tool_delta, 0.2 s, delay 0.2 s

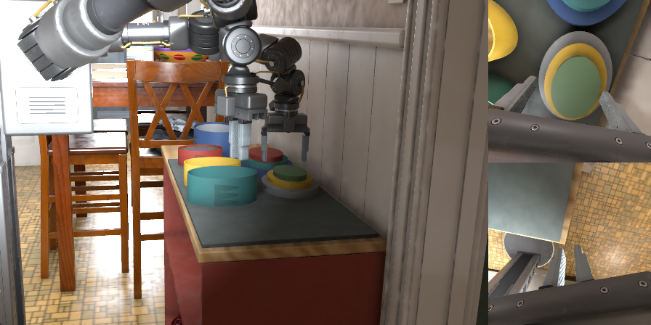R -4 245 1101, 0 100 0, 62 0 -79, 15. L 121 354 1554, -1 100 0, 99 1 13, 101. Base. Camera 451, 1 23 97, 100 -2 0

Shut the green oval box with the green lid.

R500500500 L483515502499500490500 B500500500
